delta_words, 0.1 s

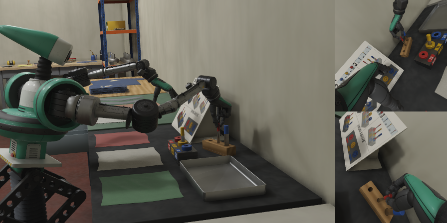R 200 401 1748, 0 100 -1, 62 1 78, 3, tips 15 36 124, 24 54 125, 6 55 125, -10 40 62, -21 40 56. L -28 346 1944, -1 100 0, -98 -1 21, 96, tips 15 12 123, 21 -106 124, 4 -106 125, -13 -107 122, -28 -104 102. Base. Camera 526, -1 19 98, 100 5 0

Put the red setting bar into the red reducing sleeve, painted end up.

R up 17 tipaway 0 close 3t501509497i498494498m500495498r500500497l500500499 L right 0 B500500500
